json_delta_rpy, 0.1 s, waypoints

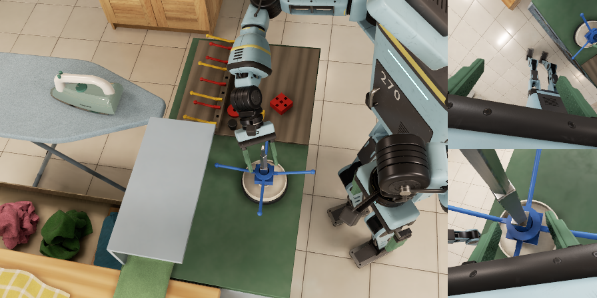R 467 -66 117, 8 70 -71, 99 -11 0, 68. L 402 313 519, 0 0 -100, 0 -100 0, 110. Base. Camera 698 519 1323, -10 -49 -87, -93 37 -10

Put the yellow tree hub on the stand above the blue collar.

{"right": {"position": {"x": -5.4, "y": -40.9, "z": 40.0}, "rotation": {"roll": -1.8, "pitch": 0.2, "yaw": 7.1}}, "left": {"position": {"x": -1.0, "y": 0.0, "z": 0.8}, "rotation": {"roll": 0.0, "pitch": -0.1, "yaw": 0.0}}, "base": {"forward": -0.1, "left": 0.0, "turn_left": 0.0}}
